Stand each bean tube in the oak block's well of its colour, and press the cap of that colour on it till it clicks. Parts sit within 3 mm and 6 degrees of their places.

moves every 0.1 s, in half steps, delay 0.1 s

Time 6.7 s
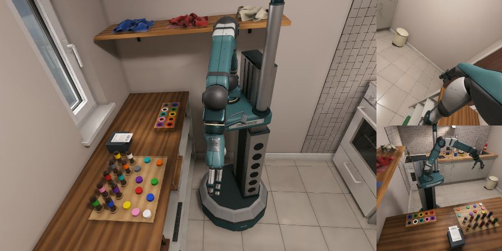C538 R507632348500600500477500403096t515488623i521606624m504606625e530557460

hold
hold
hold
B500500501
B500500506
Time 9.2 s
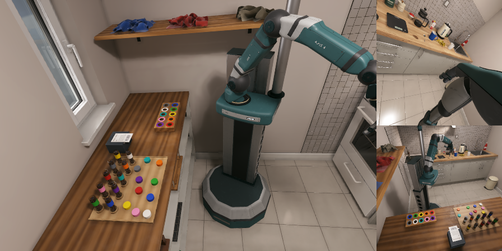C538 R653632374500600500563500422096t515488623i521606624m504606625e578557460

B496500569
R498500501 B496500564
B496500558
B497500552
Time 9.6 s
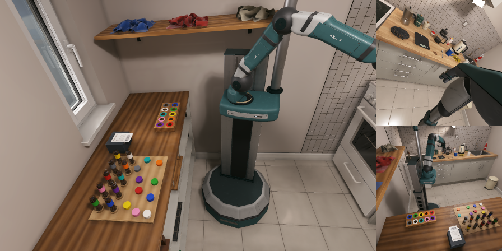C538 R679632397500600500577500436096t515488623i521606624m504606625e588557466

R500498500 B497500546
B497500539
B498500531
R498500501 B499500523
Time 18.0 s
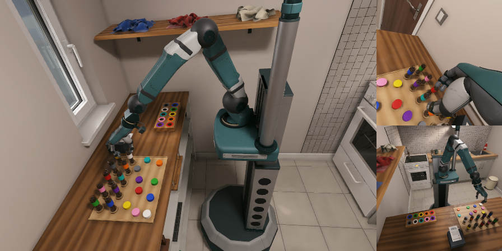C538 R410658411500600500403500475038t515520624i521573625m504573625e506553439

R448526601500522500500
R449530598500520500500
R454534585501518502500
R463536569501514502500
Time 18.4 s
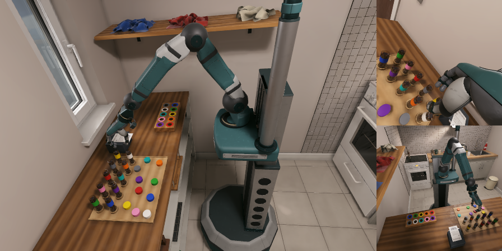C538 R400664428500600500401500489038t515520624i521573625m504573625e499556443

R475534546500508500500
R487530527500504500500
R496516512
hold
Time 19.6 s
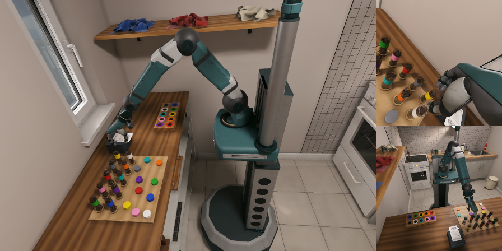C538 R396670438500600500400500496038t515520624i521573625m504573625e492560446

R507544517
R507556519500504500500
R507552517
R504538511
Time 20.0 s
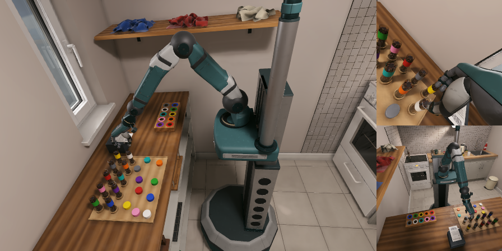C538 R398680441500600500400500498038t515520624i521573625m504573625e488563447

R502524506
hold
hold
hold
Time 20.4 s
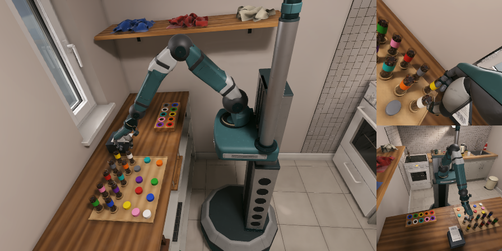C538 R398684442500600500400500498038t515520624i521573625m504573625e485565447

hold
R501514502
R503526501
R503534501
R500534500
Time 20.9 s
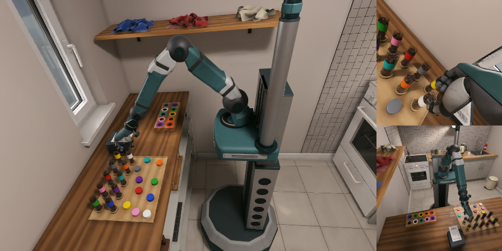C538 R398687443500600500400500498038t515520624i521573625m504573625e484567447

R500530500
R500520500
R500510500
hold
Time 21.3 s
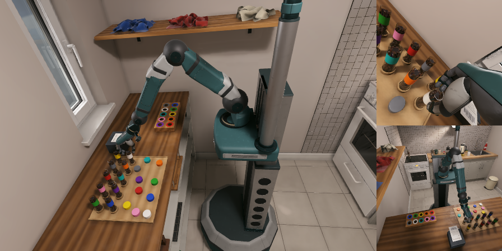C538 R398693443500600500400500498038t515520624i521573625m504573625e480570447

R500500500
Rt500505500i500496500m500495500
hold
Rt500505500i500496500m500495500
Rt500504500i500496500m500495500
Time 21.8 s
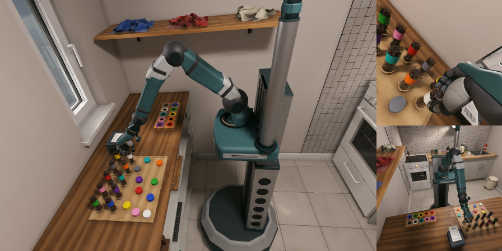C538 R398694442500600500400500498031t515524624i521570625m504570625e480570447

Rt500503500i500496500m500495500
Rt500503500i500496500m500495500
Rt500499500i500496500m500499500
Rt499500500i500501500
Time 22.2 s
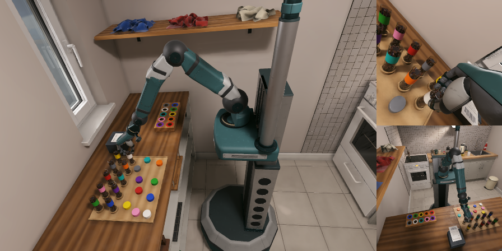C538 R398694442500600500400500498024t515527624i521566625m504565625e480570447

Rt500507498i500498499m500498499
Rt501513497i500495498m500496498
Rt501514496i500492498m500495498
Rt501512497
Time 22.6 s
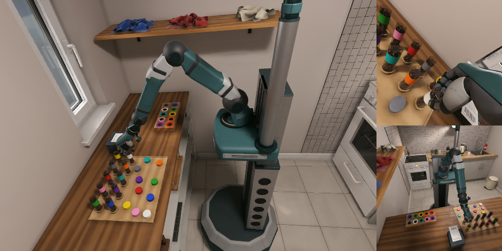C538 R398694442500600500400500498022t515528624i521565625m504564625e480570447

hold
hold
R500482500t501509498i499494499
R501460504500502500500
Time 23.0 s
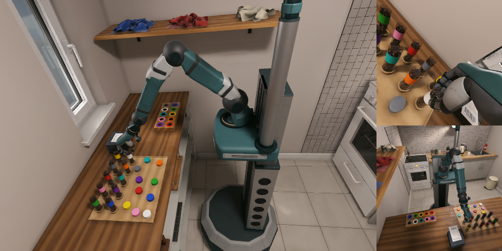C538 R398694442500600500400500498021t515529624i522565625m504564625e480570447

R506444515500504500500
R511440532500506500500m500496499
R520450561500512500500
R529464588500518500500
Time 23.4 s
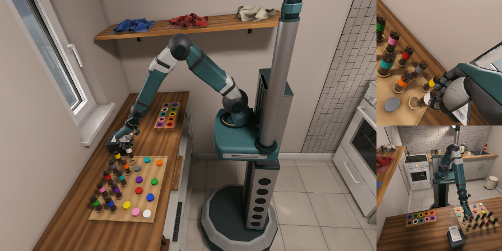C538 R399683446500600500400500501021t516528624i521565625m504564625e487564449

R534478601500522500500
R536488606500522500500t500510498i500494498
R535494609500524500500t500512497i500493497
R535496609499524498500t501513496i500492497m501495498
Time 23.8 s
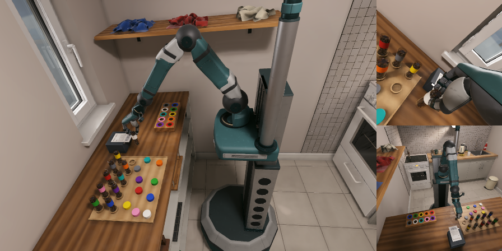C538 R406677466499600500401499517021t516528624i521565625m504564625e494559456

R536496611501524497500t501514496
R536496611502524499500i499492498
R537496610502524499500
R537496610502524499500
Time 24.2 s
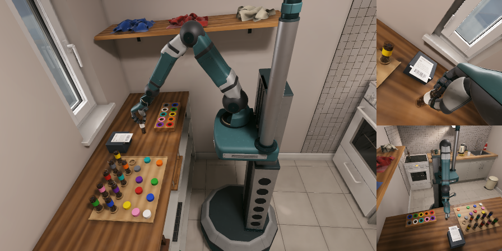C538 R413676489500600499406500534021t515529624i521565625m504564625e497558463

R537496610502524499500
R538496612502524499500
R537496610502522499500
R537496610502522499500
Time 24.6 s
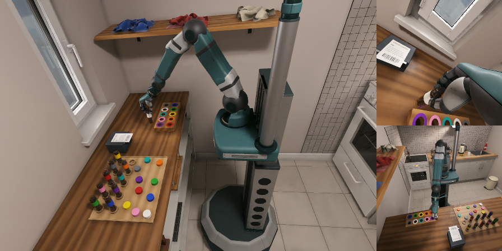C538 R421676512500600499414500551021t515529624i521565625m504564625e500559471

R537496610500522500500
R537498610500522500500
R537502608502520499500
R537506604502518499500
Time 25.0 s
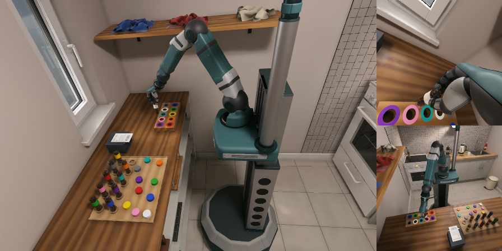C538 R429675536500600499424501565021t515529624i521565625m504564625e502561479

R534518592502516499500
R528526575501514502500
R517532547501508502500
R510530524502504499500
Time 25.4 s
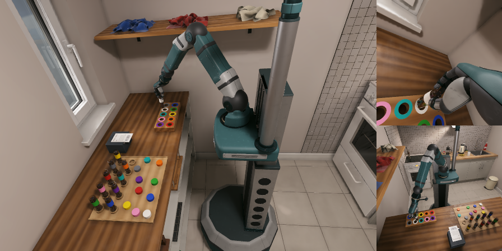C538 R435678555500600499432500574021t515529624i521565625m504564625e502566489

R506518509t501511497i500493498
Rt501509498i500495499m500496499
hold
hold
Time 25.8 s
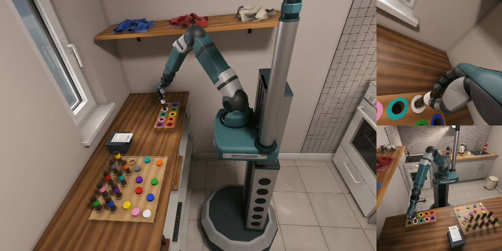C538 R436683558500600500433500575021t516528624i521564625m504564625e500569492

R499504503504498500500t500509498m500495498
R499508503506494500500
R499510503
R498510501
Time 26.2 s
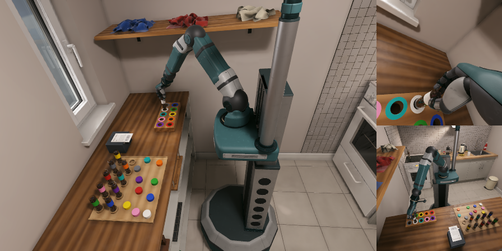C538 R436684559500600502432498573021t515528624i521564625m504564625e500569492

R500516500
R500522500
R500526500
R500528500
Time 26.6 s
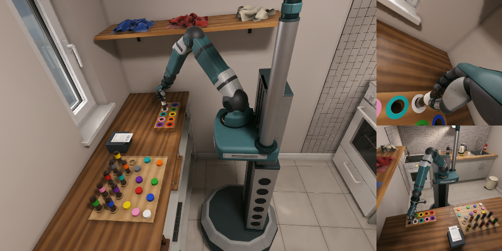C538 R436688559500600503432498573021t515528624i521564625m504564625e498572494

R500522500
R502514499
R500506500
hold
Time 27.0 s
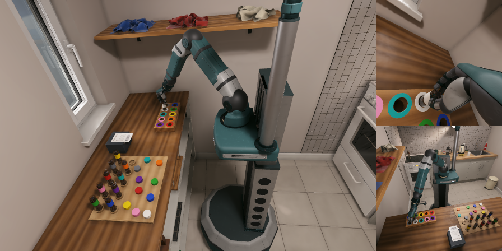C538 R436692559500600503432498573021t515528624i521564625m504564625e497574495

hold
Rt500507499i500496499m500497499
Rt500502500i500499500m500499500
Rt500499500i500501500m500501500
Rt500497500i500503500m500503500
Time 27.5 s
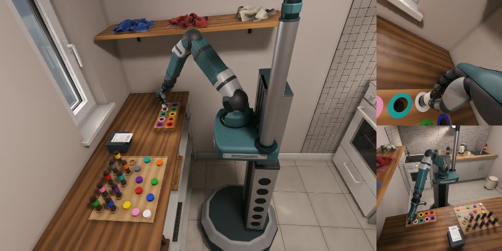C538 R436692559500600503432498573022t515527624i521564625m504564625e497574496

Rt500495500i500505500m500505500
Rt500495500i500506500m500507500
Rt500498500i500504500m500505500
Rm500502500
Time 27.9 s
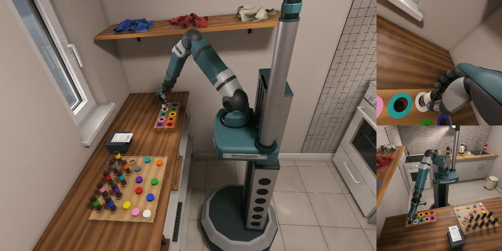C538 R436692559500600503432498573033t515522624i521570625m504571626e497574496

R500496500t500498500i500502500m500502500
R499480498
R498464494
R490456476500496500500
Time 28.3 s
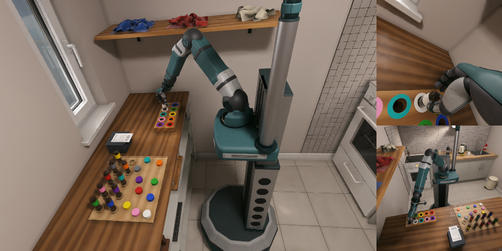C538 R436689559500600503431498573037t515521624i522573625m504573626e498573495

R478456455502490499500
R466466430502484499500
R455478410500482500500
R452488401498480501500
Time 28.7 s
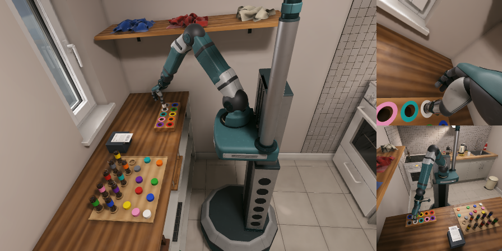C538 R431681547500600504425497566038t515520624i522573625m504573626e499567488

R448494398498480501500
R448498398497480499500
R448498396497478499500
R448498396498478501500
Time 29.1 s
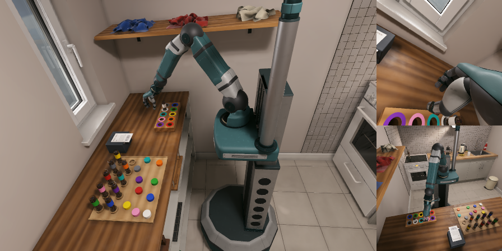C538 R420680525500600503416498554038t515520624i522573625m504573626e497564479

R448496396498480501500
R448496396497480499500
R448496396497478499500
R450498395498478501500
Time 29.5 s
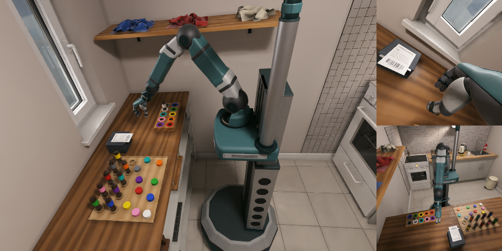C538 R408679500500600501407499538038t515520624i522573625m504573626e492563468

R450498395498480501500
R450496395498480501500
R450496395498480501500
R450498395497480499500
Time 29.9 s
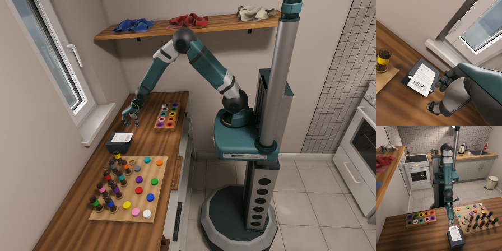C538 R398679481499600501403499524038t515520624i522573625m504573626e489564462

R450498397499480498500
R450500397500480500500
R451504399498480501500
R457510409498484501500
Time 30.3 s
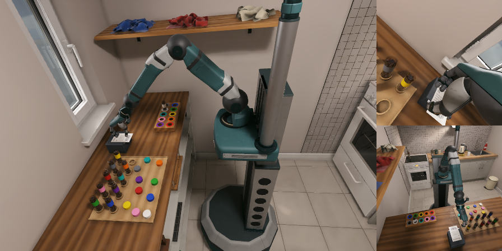C538 R388678459500600500400500509038t515520624i522573625m504573626e483567455

R465516423499486503500
R477522449
R488524470500496500500
R494516485
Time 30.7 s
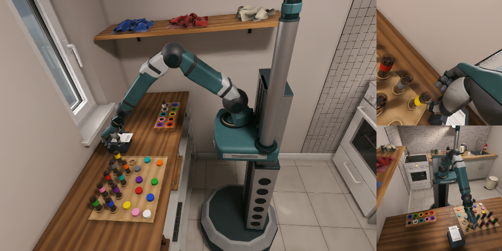C538 R381682445500600500400500501038t515520624i522573625m504573626e478572449

hold
hold
hold
R500500500500500500500
R500502500
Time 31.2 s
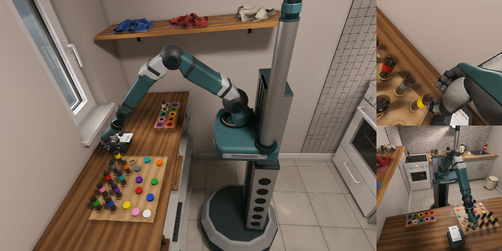C538 R381684444500600500400500500038t515520624i522573625m504573626e476574448

R503512501
R503524501
R503532501
R501534502
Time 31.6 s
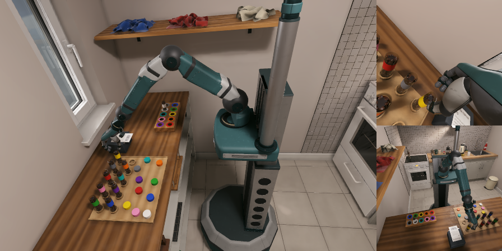C538 R381687444500600500400500500038t515520624i522573625m504573626e475575448

R500528500
R500522500
hold
hold
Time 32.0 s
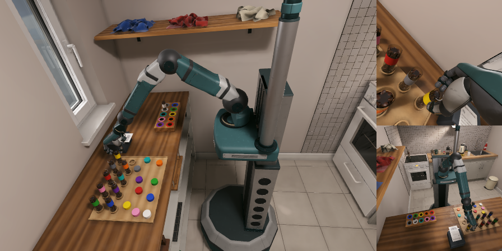C538 R381693444500600500400500500038t515520624i522573625m504573626e472578448

Rt500506500i500496500m500494500
hold
Ri500496500m500494500
Rt500505500i500496500m500494500
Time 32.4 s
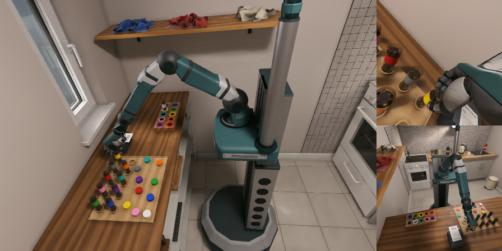C538 R381693444500600500400500500028t515525624i521569625m504568626e472578448

Rt500504500i500496500m500494500
Rt500504500i500496500m500494500
Rt500499500i500496500m501500499
Rt500504499i500499500m501497499
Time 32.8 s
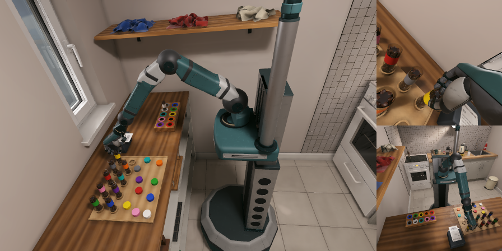C538 R381693444500600500400500500023t515527625i522566625m503564626e472578448

Rt501511497i499496499m501496498
R500502500t501517496i499493498m500494498
Rt501513497i499494498
Rt500511497
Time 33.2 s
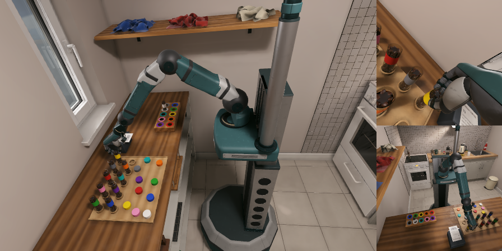C538 R381693444500600500400500500021t516529624i521565625m504564626e472578448

hold
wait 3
R501500502
hold
hold
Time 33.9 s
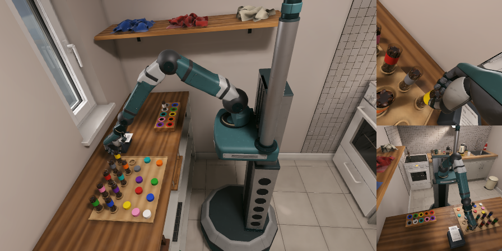C538 R381693444500600500400500500021t515528624i521565625m504563626e472578448

hold
R500482500
R500460500
R501432502
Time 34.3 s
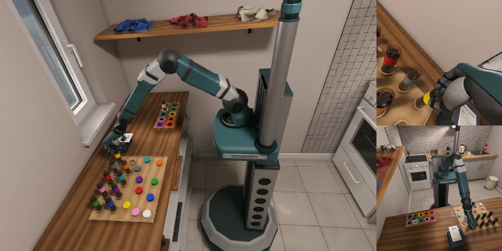C538 R381691444500600500400500500021t515528624i521565625m504563626e473578448

R504414505
R511412517500502500500
R524424533500506500500
R539446555500512500500t500513497i500493498
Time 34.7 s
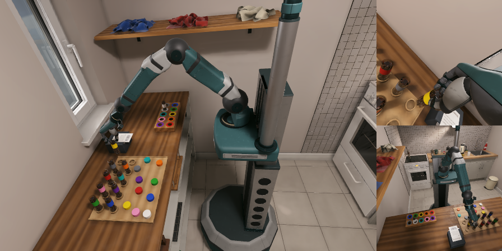C538 R383673447500600500400500501021t515528624i521565625m504563626e481569449

R553466574500514500500t500515496i500492498
R560484586499516498500t500516495i500491497m500493497
R562496591499518498500
R562504591500520500500m501493498
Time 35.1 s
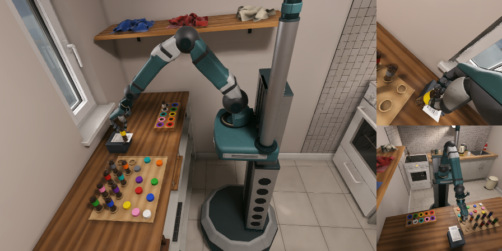C538 R394667463500600500401500513020t515529624i521565625m503563626e492561454

R565508593500520500500
R565508593501520497500
R563508593501522497500
R564508595500522500500
